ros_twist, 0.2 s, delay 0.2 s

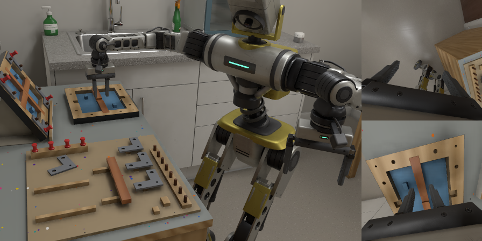R 229 -565 77, 0 0 -100, 90 -44 0, 36. L 329 370 204, 0 0 -100, 42 -91 0, 110. Base. Camera 1069 597 671, -68 -58 -45, -67 74 6

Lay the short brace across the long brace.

right_twist: {linear: {x: 0.128, y: 0.203, z: 0.000}, angular: {x: 0.00, y: 0.00, z: 0.00}}
right_gripper: {position: 0.036}
left_twist: {linear: {x: 0.000, y: 0.000, z: 0.000}, angular: {x: 0.00, y: 0.00, z: 0.00}}
left_gripper: {position: 0.110}
cmd_vel: {linear: {x: 0.000, y: 0.000}, angular: {z: 0.00}}
